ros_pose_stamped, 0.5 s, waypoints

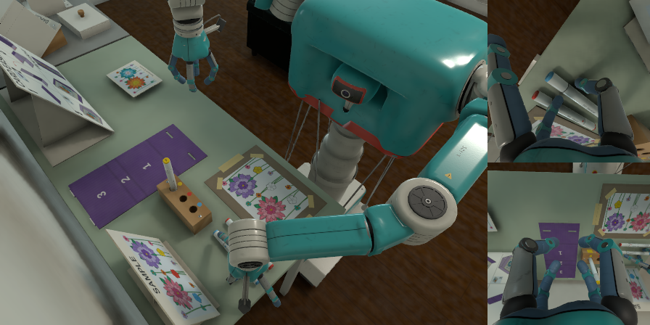R 409 -260 240, 1 0 -100, 71 71 1, 43, tips 0 -28 123, 28 0 123, 0 28 123, -28 0 123. L 578 102 15, -11 -8 -99, 99 -7 -11, 30, tips 0 22 123, 96 0 109, 0 -21 123, -96 0 108. Base. Camera 766 254 740, -43 -41 -80, -72 70 3
right_pose: {position: {x: 0.4095, y: -0.2602, z: 0.2399}, orientation: {x: 0.383, y: 0.924, z: 0.003, w: 0.003}}
right_gripper: {position: 0.0432}
right_thumb: {thumb_x: 0.0000, thumb_y: -0.0282, thumb_z: 0.1229}
right_index: {index_x: 0.0285, index_y: 0.0000, index_z: 0.1234}
right_middle: {middle_x: 0.0000, middle_y: 0.0283, middle_z: 0.1230}
right_ring: {ring_x: -0.0281, ring_y: 0.0000, ring_z: 0.1231}
left_pose: {position: {x: 0.5784, y: 0.1017, z: 0.0149}, orientation: {x: -0.728, y: -0.682, z: 0.067, w: 0.011}}
left_gripper: {position: 0.0295}
left_thumb: {thumb_x: 0.0000, thumb_y: 0.0215, thumb_z: 0.1232}
left_index: {index_x: 0.0960, index_y: 0.0000, index_z: 0.1086}
left_middle: {middle_x: 0.0000, middle_y: -0.0214, middle_z: 0.1232}
left_ring: {ring_x: -0.0962, ring_y: 0.0000, ring_z: 0.1081}
base: {forward: 0.0000, left: 0.0000, turn_left: 0.000}

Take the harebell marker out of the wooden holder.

right_pose: {position: {x: 0.4096, y: -0.2601, z: 0.2398}, orientation: {x: 0.383, y: 0.924, z: 0.003, w: 0.003}}
right_gripper: {position: 0.0428}
right_thumb: {thumb_x: 0.0000, thumb_y: -0.0282, thumb_z: 0.1224}
right_index: {index_x: 0.0283, index_y: 0.0000, index_z: 0.1235}
right_middle: {middle_x: 0.0000, middle_y: 0.0278, middle_z: 0.1231}
right_ring: {ring_x: -0.0276, ring_y: 0.0000, ring_z: 0.1227}
left_pose: {position: {x: 0.5779, y: 0.1021, z: 0.0123}, orientation: {x: -0.728, y: -0.682, z: 0.068, w: 0.012}}
left_gripper: {position: 0.0114}
left_thumb: {thumb_x: 0.0000, thumb_y: 0.0121, thumb_z: 0.1229}
left_index: {index_x: 0.0951, index_y: 0.0000, index_z: 0.1094}
left_middle: {middle_x: 0.0000, middle_y: -0.0118, middle_z: 0.1233}
left_ring: {ring_x: -0.0967, ring_y: 0.0000, ring_z: 0.1077}
